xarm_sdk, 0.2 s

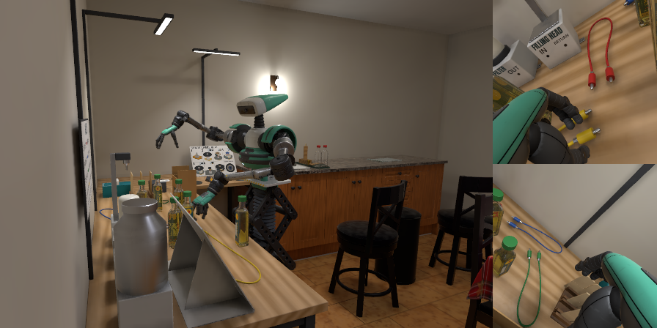R 439 -381 358, 1 0 -100, 100 -5 1, 96, tips 15 -12 123, 21 106 124, 4 106 125, -13 107 122, -28 104 102. L 469 146 52, 5 -7 -100, -100 -7 -4, 31, tips 15 -24 124, 24 -70 126, 7 -70 125, -10 -40 66, -21 -39 59. Base. Camera 1093 1568 547, -53 -84 -15, -85 53 1
right.set_servo_cartesian([439.1, -381.1, 357.6, 179.6, 0.1, 87.4])
right.set_gripper_position(850)
right.move_thumb(15.0, -12.0, 123.1)
right.move_index(21.1, 105.6, 124.2)
right.move_middle(4.0, 106.3, 125.3)
right.move_ring(-12.5, 106.7, 121.6)
right.move_little(-28.1, 104.4, 102.2)
left.set_servo_cartesian([468.7, 145.8, 52.1, -177.6, -4.0, -86.4])
left.set_gripper_position(276)
left.move_thumb(15.2, -23.6, 124.1)
left.move_index(23.6, -70.1, 125.7)
left.move_middle(6.7, -69.6, 125.1)
left.move_ring(-9.6, -39.9, 65.7)
left.move_little(-21.4, -39.2, 59.3)
base.move(0.0, 0.0, 0.0)

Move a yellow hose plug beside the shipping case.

left.set_servo_cartesian([477.0, 155.6, 41.7, -177.6, -4.0, -86.9])
left.set_gripper_position(277)
left.move_thumb(15.1, -23.6, 124.1)
left.move_index(23.6, -70.2, 125.7)
left.move_middle(6.7, -69.7, 125.0)
left.move_ring(-9.6, -39.9, 65.8)
left.move_little(-21.2, -39.2, 59.4)
